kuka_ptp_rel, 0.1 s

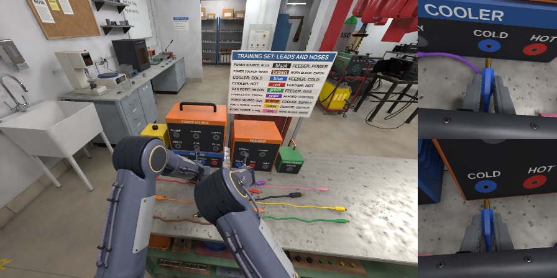R joints -53 72 -63 98 -63 -19 100, 638 -99 51, 72 -1 -70, -1 -100 0, 15. L joints -22 50 -15 97 -115 15 118, 640 110 47, 70 -1 -72, -2 -100 0, 15. Torso joints 512. Base. Camera 61 9 691, 80 8 -59, 10 -100 0

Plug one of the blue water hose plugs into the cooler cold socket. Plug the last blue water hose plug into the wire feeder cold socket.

R: PTP_REL {A1 1.14, A2 -0.48, A3 0.99, A4 -1.47, A5 -2.29, A6 0.93, A7 1.47}
R: GRIP(0.5)
L: PTP_REL {A1 -1.25, A2 0.86, A3 -2.30, A4 -1.36, A5 2.32, A6 -1.80, A7 -1.25}
L: GRIP(0.0)
